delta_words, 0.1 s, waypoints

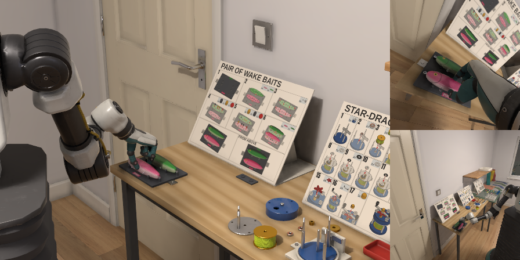R -173 802 1708, 2 100 3, 83 -4 55, 16, tips 15 25 123, 15 65 124, 7 45 62, -10 43 56, -22 42 51. Base. Camera 837, -1 38 93, 100 2 0

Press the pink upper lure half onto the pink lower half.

R left 3 down 19 near 4 tipnear 1 tipleft 1 close 15t503525493i504479493m500500500r500500500l500500500 B500500500
